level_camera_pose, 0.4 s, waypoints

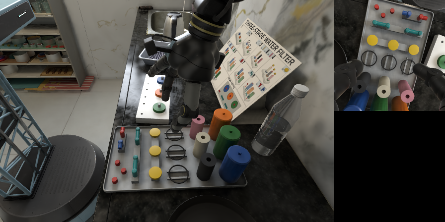R 20 293 322, -28 96 -6, -23 -1 97, 80, tips 0 -54 176, 30 124 157, 0 49 178, -30 124 157. Base. Camera 516, 2 69 72, 100 -3 0
R505573331472596494477499597080t500500500i500500500m500500500r500500500 B500500500

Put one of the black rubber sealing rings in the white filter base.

R509601332500600503443498582066t500507500m500493500
